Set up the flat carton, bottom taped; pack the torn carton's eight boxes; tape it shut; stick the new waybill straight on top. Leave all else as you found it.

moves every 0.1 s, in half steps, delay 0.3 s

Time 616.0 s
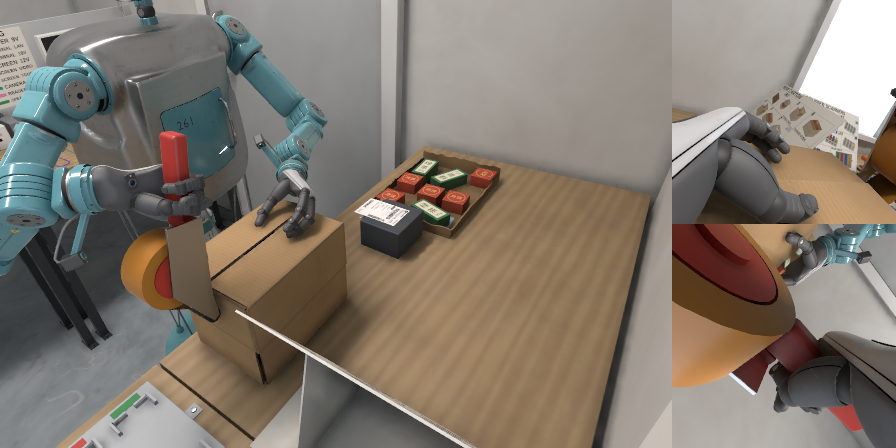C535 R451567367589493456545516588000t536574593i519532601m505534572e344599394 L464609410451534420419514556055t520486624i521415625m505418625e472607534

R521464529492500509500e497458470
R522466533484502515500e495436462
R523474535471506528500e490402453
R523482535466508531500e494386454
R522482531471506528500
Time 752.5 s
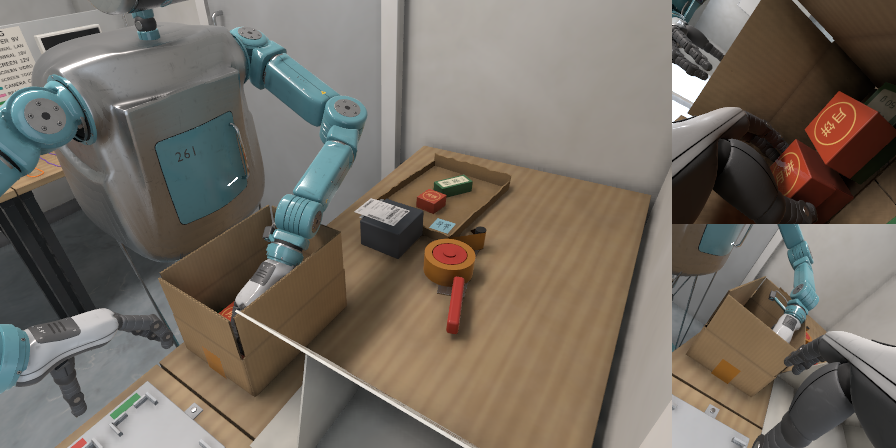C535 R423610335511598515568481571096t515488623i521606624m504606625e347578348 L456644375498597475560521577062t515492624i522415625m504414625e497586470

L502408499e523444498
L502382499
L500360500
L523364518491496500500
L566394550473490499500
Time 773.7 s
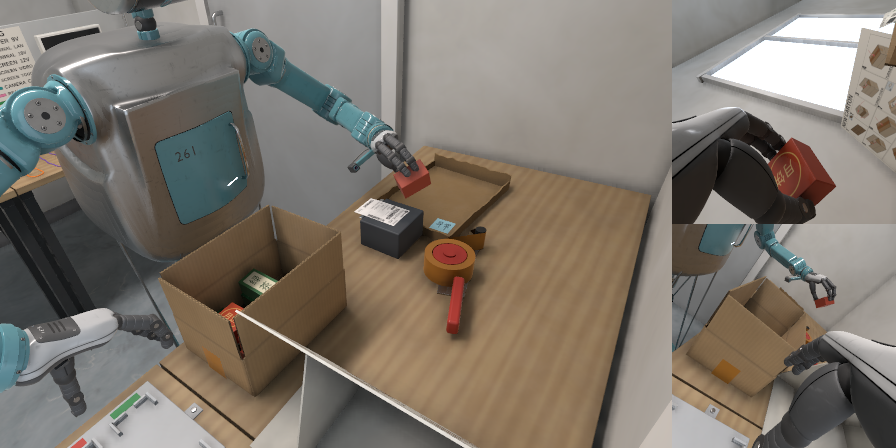C535 R423610335511598515568482571096t515488623i521606624m504606625e347578348 L526597428550546427520576561053t516488624i522421626m504420626e492602548

L390506424565544513500
L387510427568552505500
L385510432564556500500
L394510442552550499500
L407510451541540499500
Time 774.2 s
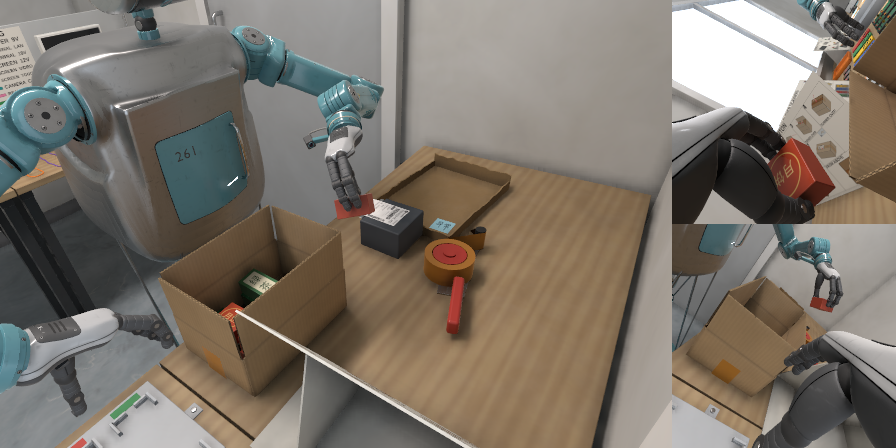C535 R423610335511598515568482571096t515488623i521606624m504606625e347578348 L497597406523584451523544587053t514488624i522421626m504420626e512586517

L427508462530530500500
L447506473522522499500
L472504486511512500500
Lt502483498m501507498
hold
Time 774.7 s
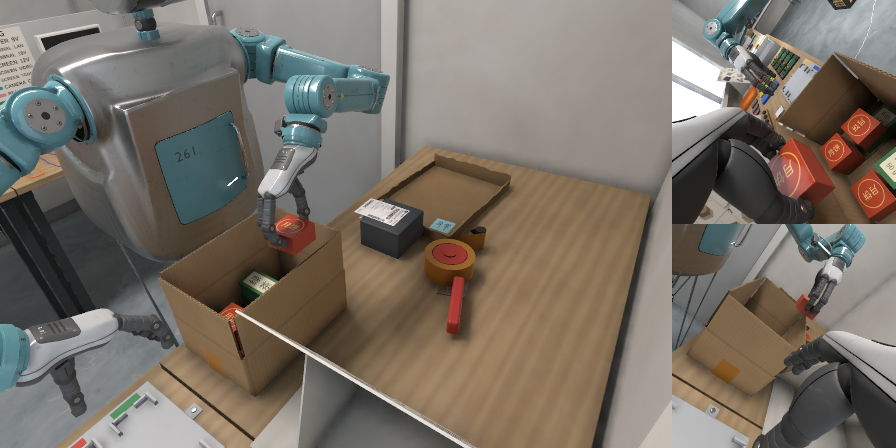C535 R423610335511598515568482571096t515488623i521606624m504606625e347578348 L473601394511598485556506583053t514488624i522421626m504420626e510571481

hold
L499520498500496500500
L497540499
L498560501500496500500
L500574500
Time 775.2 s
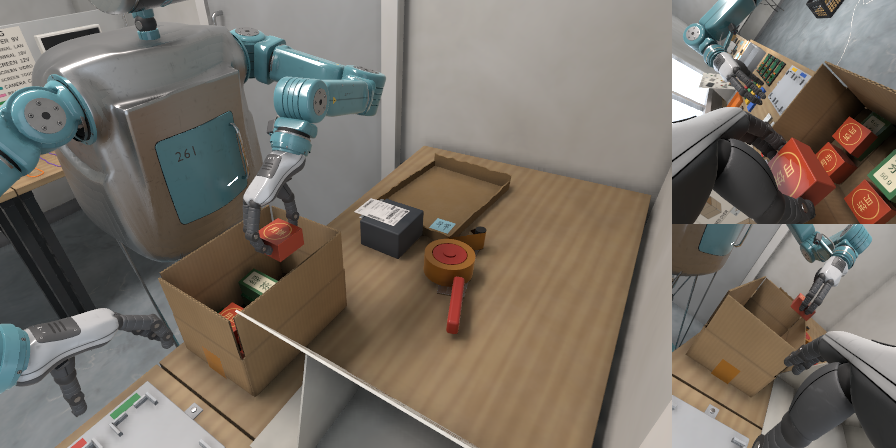C535 R423610335511598515568481571096t515488623i521606624m504606625e347578348 L468602392510599491562501578053t515488624i522421626m505420625e508570477

L500590500
L502598499
L505596498
L508588494
L507574495
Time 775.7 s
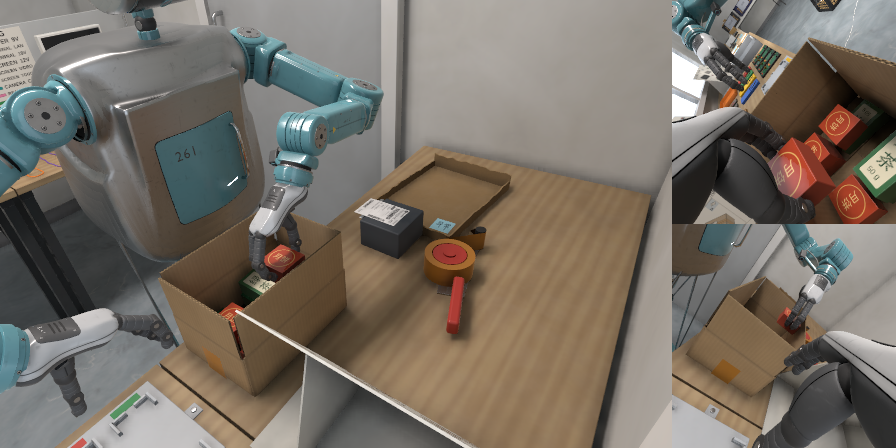C535 R423610335511598515568481571096t515488623i521606624m504606625e347578348 L468616392511599492560500580053t515488624i522421626m505420625e506580479

L503560497
L500544500e494512501
L500530500e496506500
L502514499
hold
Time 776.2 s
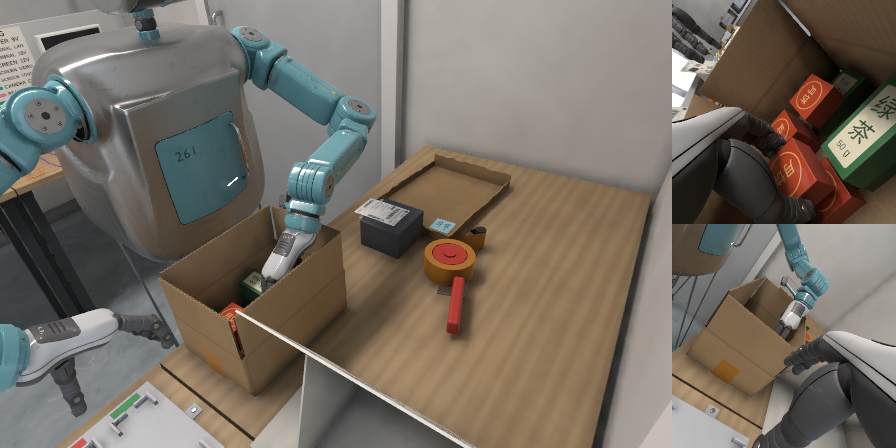C535 R423610335511598515568481571096t515488623i521606624m504606625e347578348 L469640391511599492560500580053t515488624i522421626m505420625e502590480

hold
Lt501487499i499508499m500505499
Lt500496500i500503500m500502500
Lt500501500i500499500m500499500
Lt500501500
Lt500501500i500498500m500498500
Lt500502500i500497500m500497500
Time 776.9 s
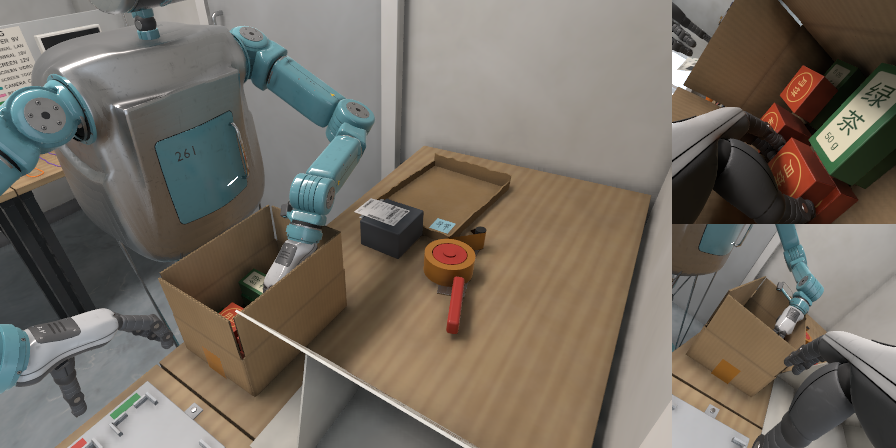C535 R423610335511598515568481571096t515488623i521606624m504606625e347578348 L469644391511599491560501580054t515489625i522420626m505420626e501591481

Lt500504500i500494500m500494500
Lt500503500i500496500
Lt500501500m500496500
L500502500m500499500
L500498500i499500500
L500478500
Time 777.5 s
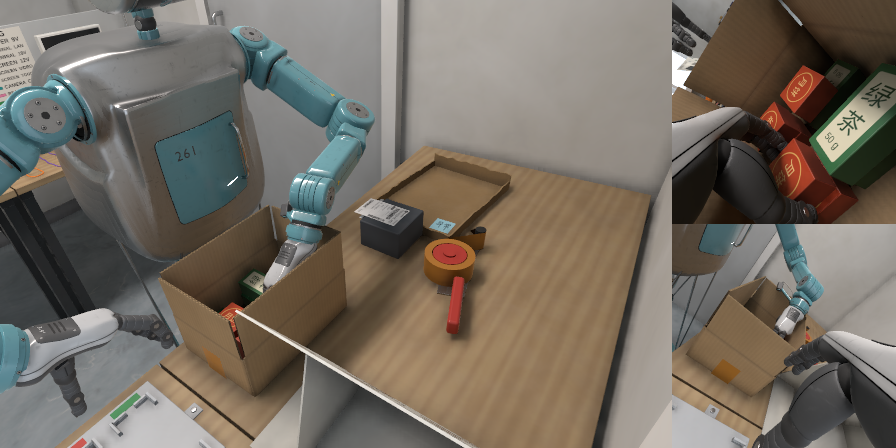C535 R423610335511598515568481571096t515488623i521606624m504606625e347578348 L469644390511599491560500580064t515493625i522414626m504414626e501591481

L500454500
L500428500
L500408500
L500386500
L500372504
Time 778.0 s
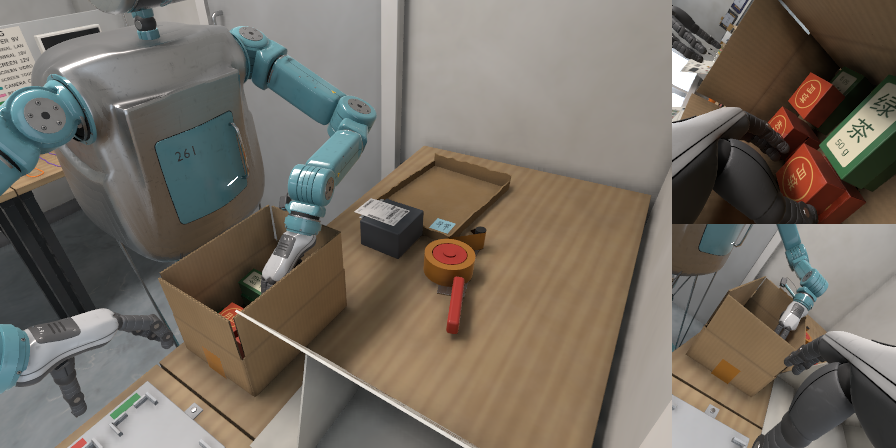C535 R423610335511598515568481571096t515488623i521606624m504606625e347578348 L469639390511599491560501580064t515493625i521414626m504413626e502589480

L496374521503502503500
L491390543507502506500e525440511
L487424565509502511500
L484456579511502515500
L486476574510502513500
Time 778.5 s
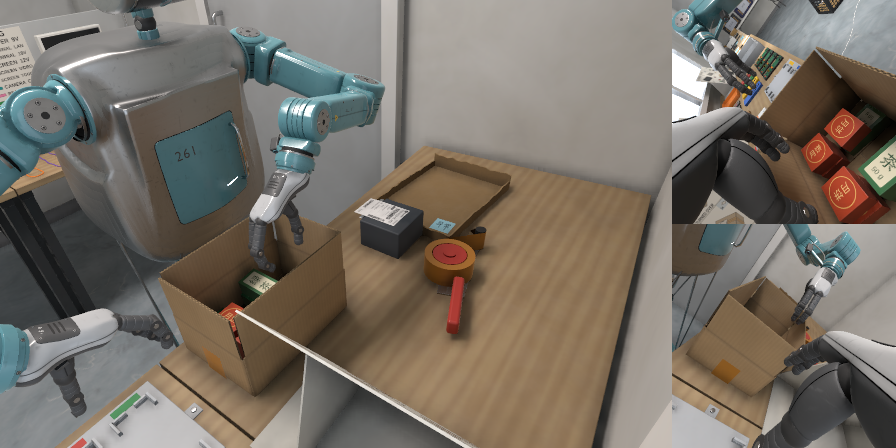C535 R423610335511598515568481571096t515488623i521606624m504606625e347578348 L468607394510599492561500580064t515493625i521414626m504413626e508576479

L488486558508502509500
L494494531
L498498510
hold
hold
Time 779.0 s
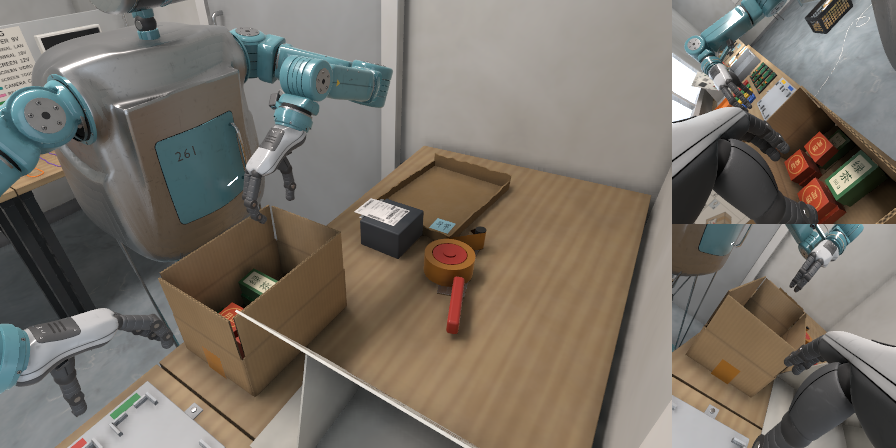C535 R423610335511598515568481571096t515488623i521606624m504606625e347578348 L465597411500600499562500579064t515493625i521414626m504413626e513570488

B497503500
B489512500
L499500503 B480522500
B477526500
B482520500
B492509500
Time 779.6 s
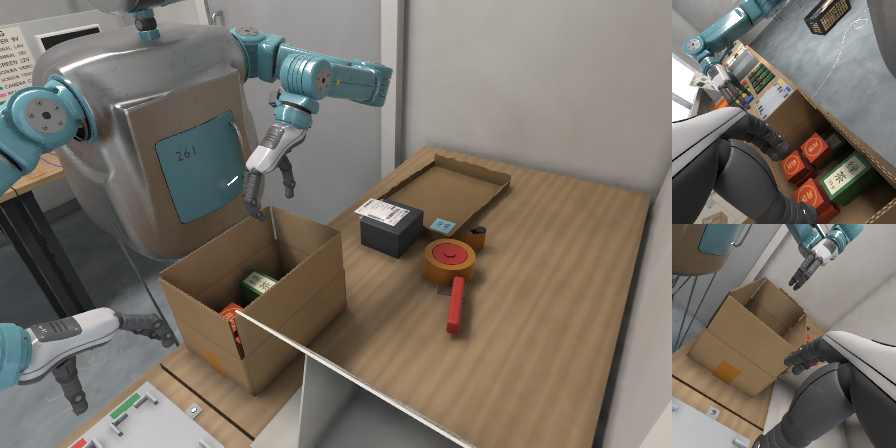C535 R422610337511598515568481571096t515488623i521606624m504606625e346578350 L464597413500600500562500579064t515493625i521414626m504413626e513570491

hold
hold
hold
hold
hold
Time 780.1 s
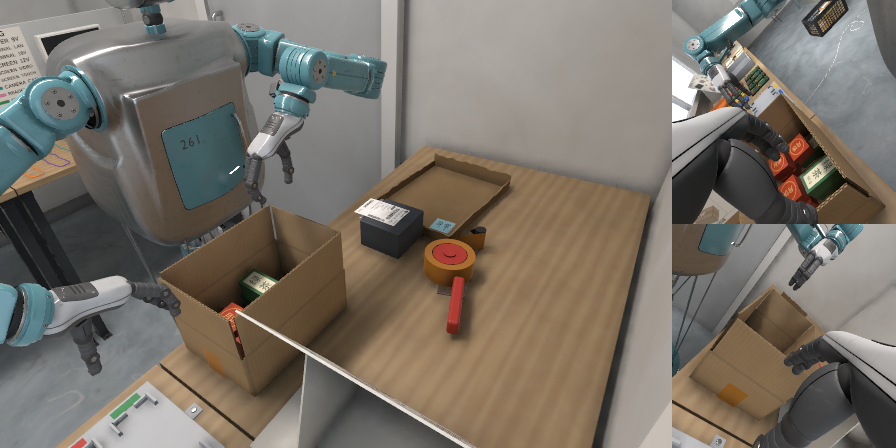C535 R421610348511598515568481571096t515488623i521606624m504606625e345578361 L463597425500600500562500579064t515493625i521414626m504413626e512571503

hold
hold
R502498504 L502500504498500501500m500501500
R513494510 L513504510492500506500t500496500i500504500m500505500
R528488518501498497500 L526510519482500514500
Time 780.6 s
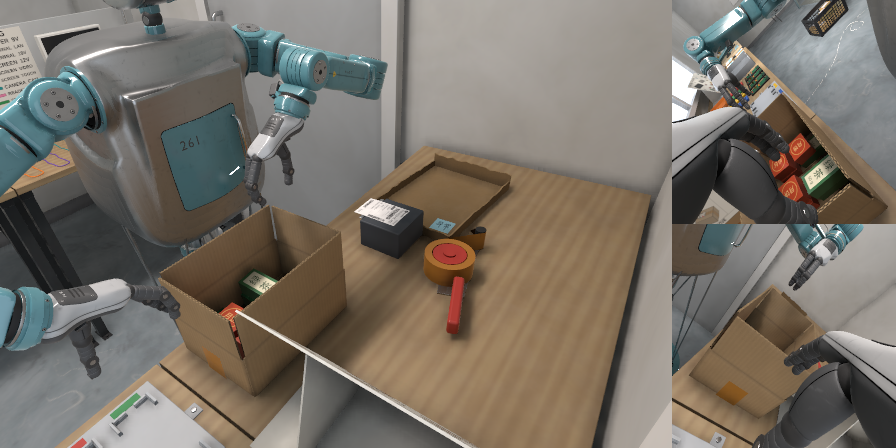C535 R421610348511598515568481571096t515488623i521606624m504606625e345578361 L463597424500600500562500579064t515493625i521414626m504413626e512571502

R544480531501494497500 L535514530473500523500t500496500i500504500m500505500
R555474541503494497500 L542516536465500529500t500496500i500505500m500505500
R566470550503492497500 L552520543458500534500t500496500m500505500
R572472554502492495500 L556526548455500537500t500496500i500505500m500505500
R572486554502492495500 L553536542454500535500t500496500i500505500m500506500
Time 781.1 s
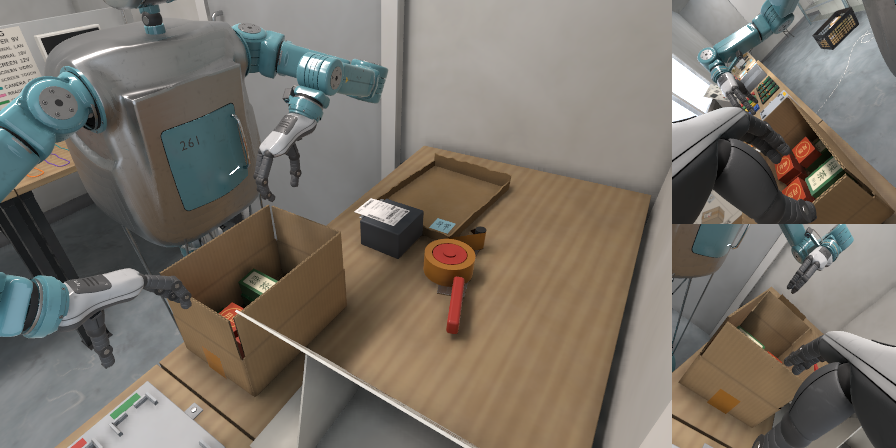C535 R426608352512598516566480572096t515488623i521606624m504606625e349580360 L467599428491599488561515578057t515490625i521418626m504418626e513577514

R563508549503494497500 L541548530459500531500t500496500i500506500m500505500
R542534536 L518562505476500519500t500496500i500506500m500506500
R522552521 L496570486t500495500i500506500m500506500
R509552511501500497500 L487560481498500501500t500495500i500506500m500506500
R506540508 L487546486t500495500i500506500m500506500
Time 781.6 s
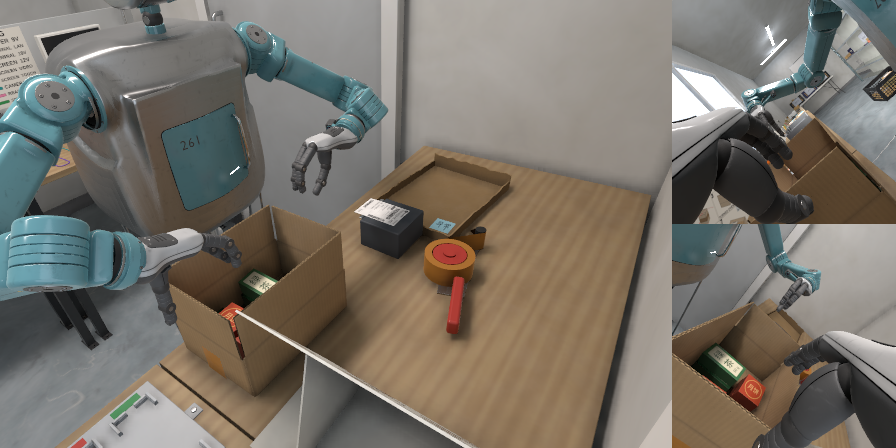C535 R444603366514597519560477576096t515488623i521606624m504606625e364586359 L479606437463580452549560563043t515484625i521425626m505426626e503596542

R504520505 L492526492t500495500i500506500m500506500
Lt500495500i500506500m500506500
L500500500t500495500i500506500m500506500
Lt500494500i500506500m500506500
Lt500494500i500507500m500506500
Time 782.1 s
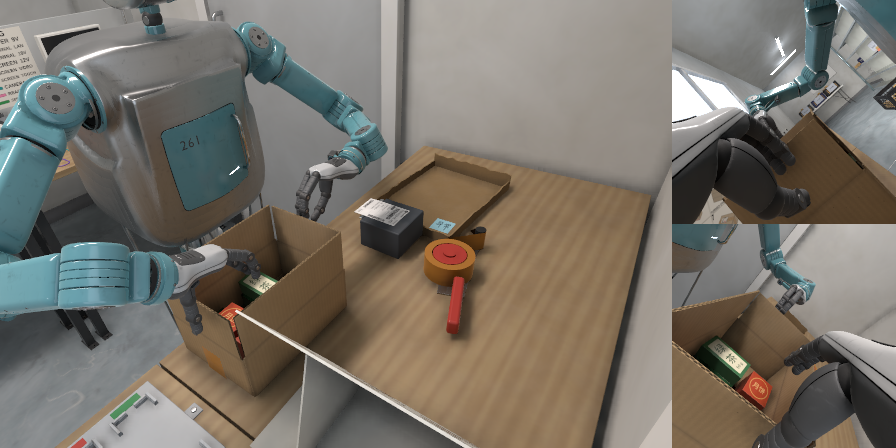C535 R448614369515597519560476576096t515488623i521606624m504606625e365591362 L477619434460576449547565560027t515477625i521435626m505436626e498604540

Lt500494500i500507500m499506500
Lt500494500i500507500m499506500
Lt499494499i500505499m500505499
R506500508 L493500488502500499500t499494499
R520500526 L472498462505500496500t500495500e514492463
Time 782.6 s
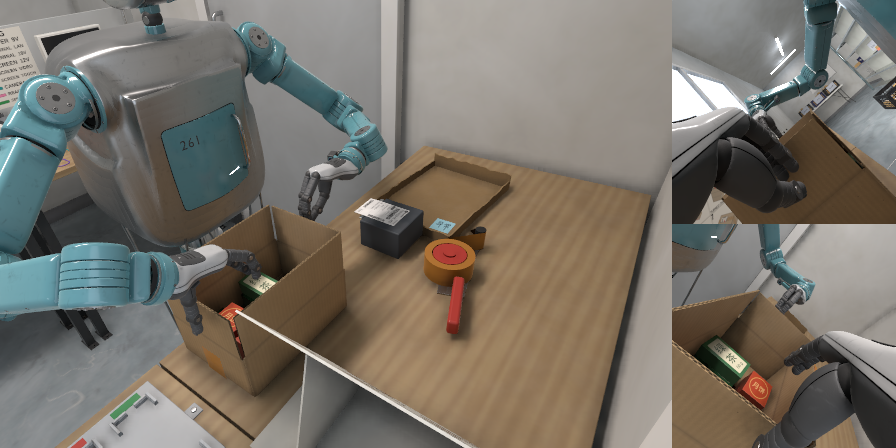C535 R448614369515597519560476576096t515488623i521606624m504606625e365591362 L477619434460576449547565560009t516469625i521444626m504445626e498604540

R531502541500502500500 L456502441509502492500t500496500
R538504547 L451508434516502486500t500496500
R538512547 L454522439520500485500t500499500
R539524549t501503501 L458538449521498484500t501494498i500503499m500500501
R539540549496500502500 L467550460521500484500t501495498i500501500
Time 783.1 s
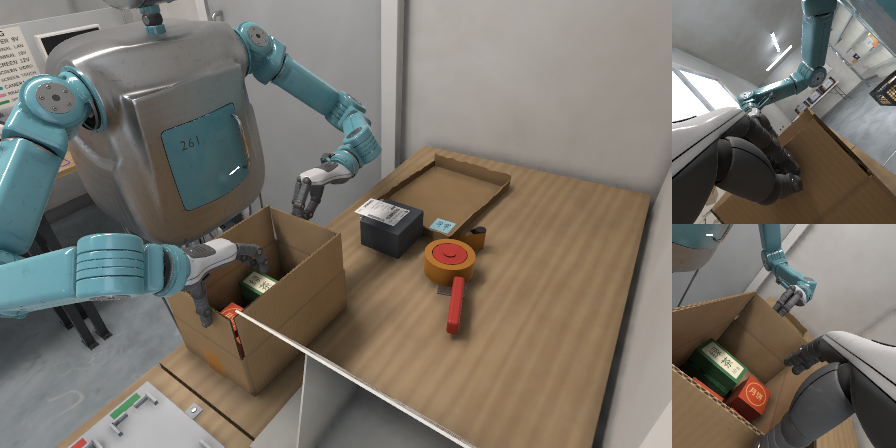C535 R451614374515597519560476576096t515487623i521606624m504606625e367593362 L472619427462579452550561562000t515461624i521449625m504451624e500603533

R535556544490500507500t500508503 L477552473520500485500
R529564535485500511500t499509503 L486544484514500487500t501494498i500503499m500501499
R520566526482498514500t499510503 L492536491511500491500t502489496i499507497m500503498
R514560516482498514500t499510503 L496524495507500495500t502485495i499510496m500504498
R508548509484500514500t499510503 L500514500t502486495
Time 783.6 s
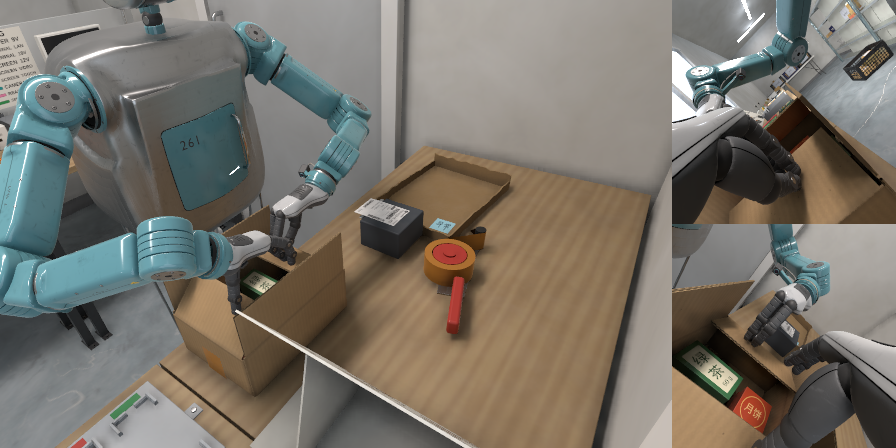C535 R460620385513598516561479576096t516482621i521606624m504606625e375598365 L464628416473590467556543571000t515461624i521450625m504451625e502600517

R504538505489500509500t499510503 L500494504502500499500t501493498i500506498m500501499
R501530502t499511503 L497462508t501500500i500502499m500499500
R498526501502500499500t499511503 L490426511499500498500
R497520499 L476396515496500495500
R497516499 L453388516492500491500
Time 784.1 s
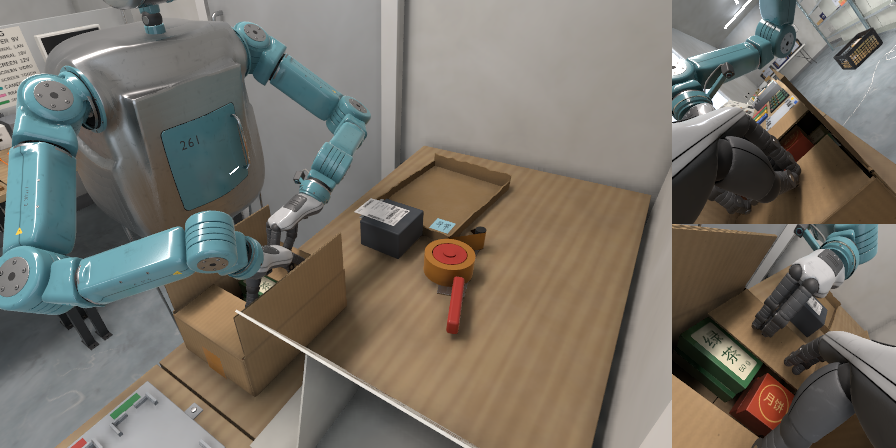C535 R464634389500600499562501578096t516485622i521606624m504606625e382600367 L462633415479594473559534573000t514457623i521450625m504451625e501600514

Rt500503501 L426394515487500486500
Rt500502500 L403428514489500485500
Rt500501500 L393482514494500492500
Rt500499499 L409530512
Rt500498499 L450560506
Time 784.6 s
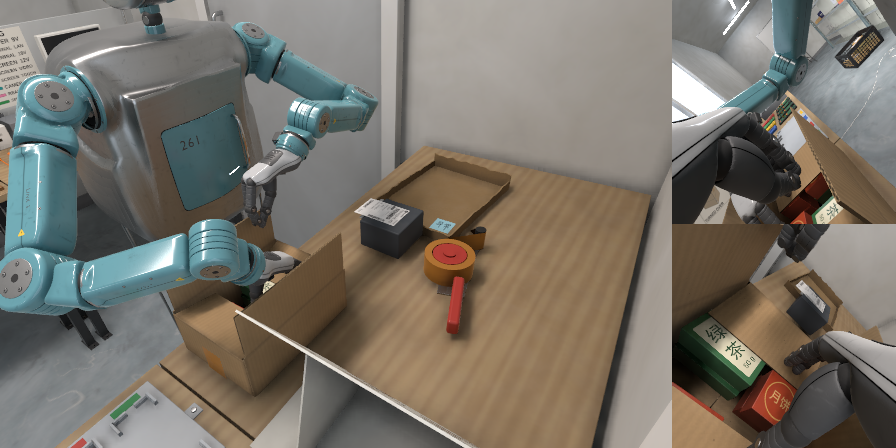C535 R464637389501600500562499578096t515493624i521606624m504606625e381601368 L453608418486594468561534572000t515459624i521449625m504451625e506591511

L493560494
Rt501497499 L526534480498500501500
L544514465497500499500
L552512460498500496500
Rt501498499 L554524459498500495500
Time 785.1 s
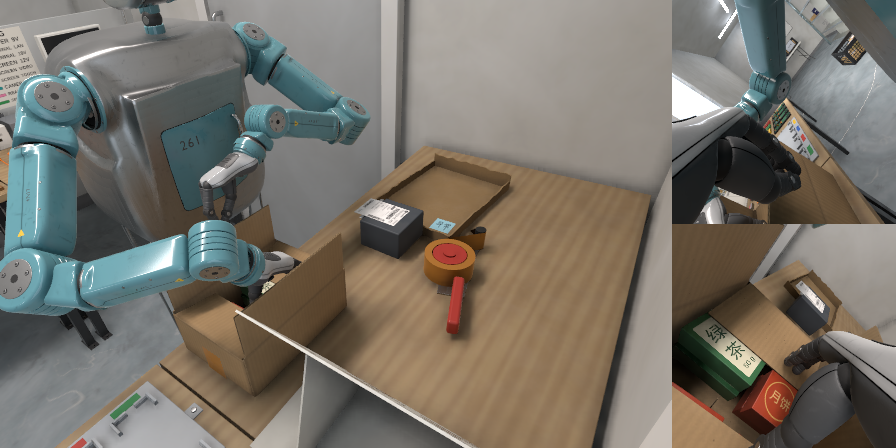C535 R464637389501600500562499578096t515492624i521606624m504606625e381601368 L435614420489593465562534571000t515459624i521449625m504451625e500599506

Rt502499499 L554540459
Rt502502500 L547552464496498495500
Rt502503501 L534558474496498495500
L523554483
Rt502503501 L514546492498500496500t500496499i500503499m500501500
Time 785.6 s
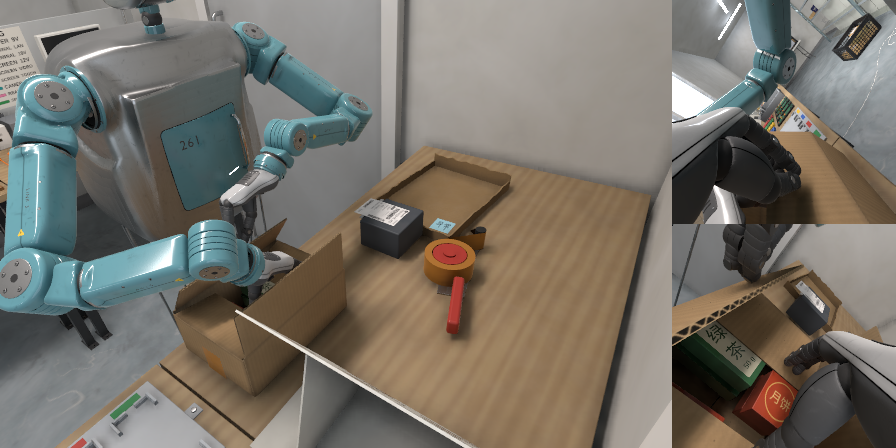C535 R464637389501600500562499578096t515490623i521606624m504606625e381601368 L447619411491593463563534570000t515459624i521449625m504451624e502596506

R497496499 L508538494t500491497i499508497m500503499
R497468499 L505528496t501487495i499511496m500504498
R498432496499502503500m501501501 L503518497i498512495
R494402492499508503500
R486400482499522503500t499497500e492456471
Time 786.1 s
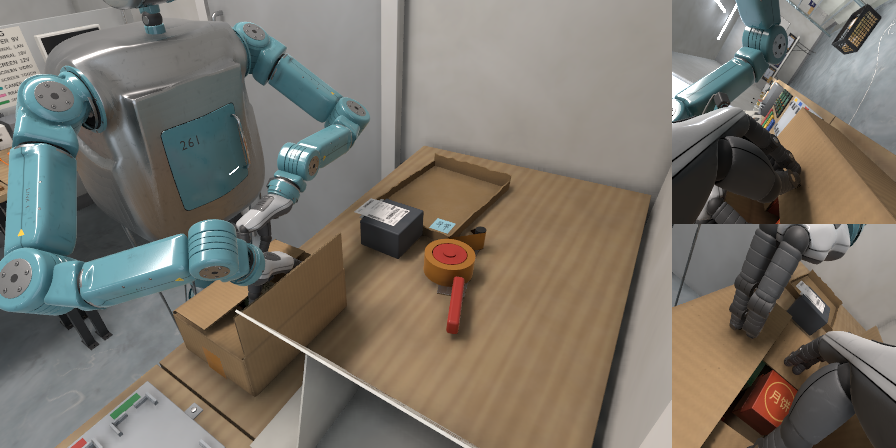C535 R464636389501600500562499578096t516492623i521606624m504606625e381601368 L452630407494592461564534569000t515457623i522448626m504451625e500599507

R476422471500544504500t499496500m500499499 Li499511495
R468444462498562505500t499496500 Lt502493497i500509497
R464452459498568505500t499497499 Lt502491496i499510496
R464454459498568505500 Li499510496
R464454459499568507500t500499500 L500510500
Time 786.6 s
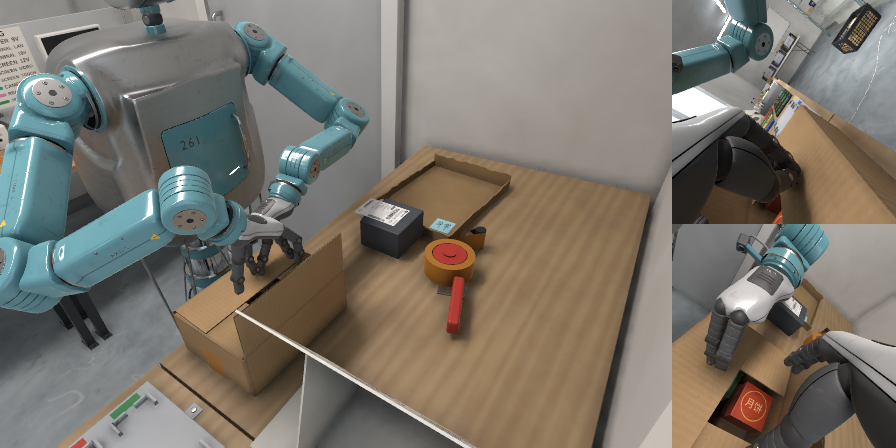C535 R461615386498600499575502566096t516491623i521606624m505607626e380592362 L452631407494592460564534569000t514455622i521449626m504451624e500599507

R479468452499562507500 Li498510496
R513494444498544505500
R532526449499526503500 Lt502490496
R525554472
R499556498 Li498511495
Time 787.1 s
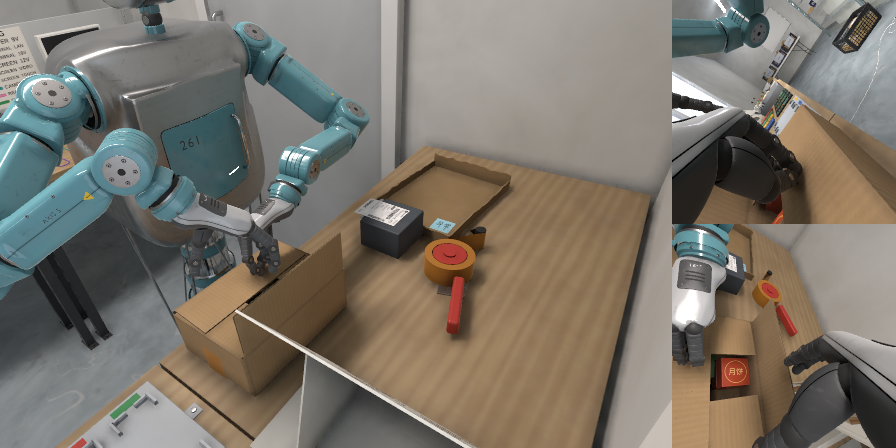C535 R452603375493600500599507512096t515487623i521606624m505606625e369584358 L452631406494592460564534569000t515455622i523450625m504452624e500599507

R474534520499500503500
R460514533500500504500
R454512540501500506500
R452524541500498509500i500498501
R454538540500498511500
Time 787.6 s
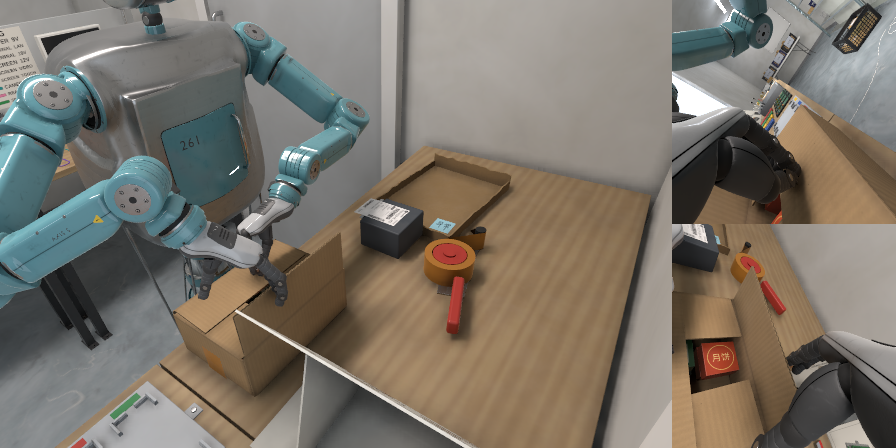C535 R454613370491600500600509500096t515488623i521606624m505606625e368587360 L452631406494592460564534569000t514455622i522449625m504451624e500599507

R461552535501498513500i502494502
R469562524501498513500i503493503
R480562515501498513500i503494502
R490552507
R496528502501500506500i501497501 L501500502
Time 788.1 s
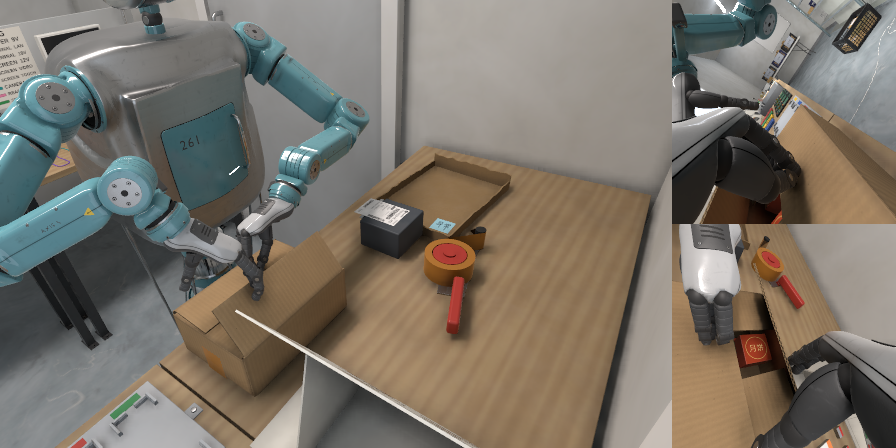C535 R443619380485599499599515499096t516488623i519609623m505606625e359587361 L452631407494592460564534569000t514455622i521449625m504451624e500599507

R501496497501500502500i500499500m499500501 L497480503503500501500
R508466492502500499500i499502499 L489456509503500503500e513480494
R518444481500500496500i499503499 L478440519504500505500
R524428470499500494500i499503499 L476428530
R517412460 L489412544503500501500
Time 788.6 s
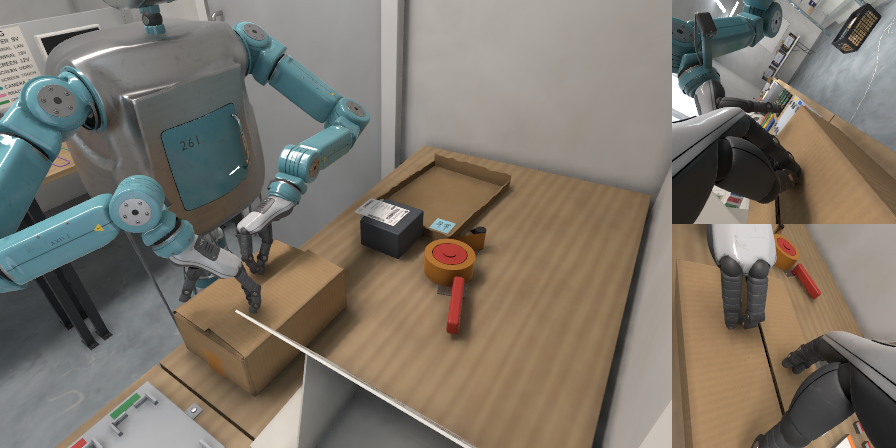C535 R440627382481598500598519500096t516488623i522603625m505607625e357589362 L452631407494592460564534569000t514455622i521449625m504451624e500599506

R508418464 L498420545
R502454479 L500456526
hold
L499500498t502496499i499507497m501501499
Lt501502501i500502500m500499501
